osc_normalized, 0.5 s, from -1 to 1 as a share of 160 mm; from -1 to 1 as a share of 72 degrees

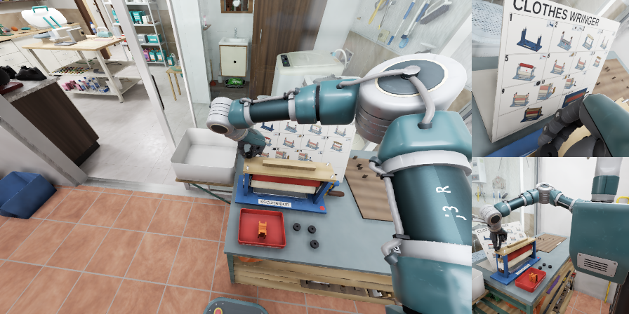R 561 26 200, 1 2 -100, 59 -81 -2, 17, tips 15 29 124, 24 60 125, 6 64 125, -10 43 56, -22 42 51. Base. Camera 136 12 623, 69 10 -72, 14 -99 0

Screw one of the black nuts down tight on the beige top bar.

[-0.003, 0.005, -0.002, -0.001, 0.011, -0.730, 0.96, 0.000, 0.000, 0.000, 0.000, 0.000, 0.000, 0.000, 0.000, 0.000, 0.000, 0.000, 0.000, 0.000, 0.000, 0.000, 0.001, -0.001, -0.001]
